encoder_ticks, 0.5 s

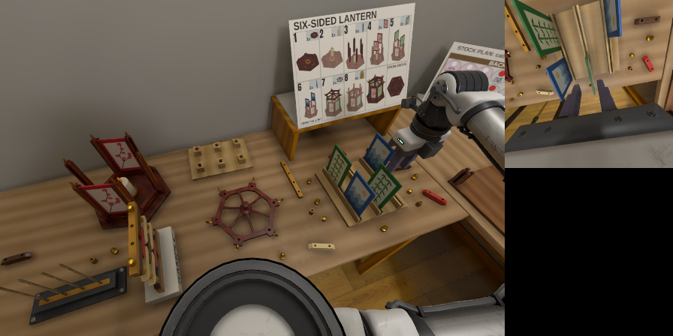R joints 91 96 -88 94 -84 91 -16, 627 -378 202, 0 0 -100, 32 -95 0, 30. Torso joints 675. Base. Head 0 52. Camera 245 0 679, 62 0 -79, 0 -100 0
3088,3140,1043,3113,1095,3089,1861,30,675,0,0,2048,2049,2640

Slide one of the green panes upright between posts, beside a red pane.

3087,3129,1030,3116,1080,3075,1861,30,675,0,0,2048,2048,2639
